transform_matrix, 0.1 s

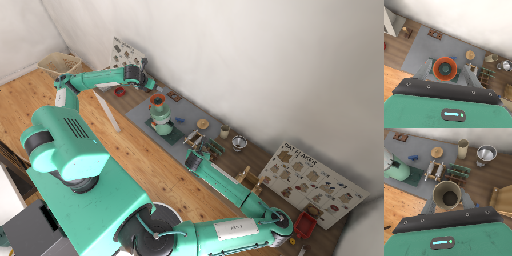R 507 -56 238, 56 31 -77, 48 -88 0, 57. L 574 348 410, 57 11 -82, 20 -98 0, 80. Base. Camera 115 -367 1158, 42 40 -81, 67 -74 -1
right matrix: 0.677 0.476 0.562 0.507 0.365 -0.879 0.306 -0.056 0.639 -0.002 -0.769 0.238; gripper: 0.057
left matrix: 0.800 0.199 0.566 0.574 0.165 -0.980 0.112 0.348 0.577 0.004 -0.817 0.410; gripper: 0.080
base: 0.000 0.000 0.000

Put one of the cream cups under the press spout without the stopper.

right matrix: 0.645 0.544 0.536 0.504 0.412 -0.839 0.355 -0.004 0.643 -0.008 -0.766 0.219; gripper: 0.047
left matrix: 0.800 0.199 0.566 0.574 0.165 -0.980 0.111 0.349 0.577 0.004 -0.817 0.410
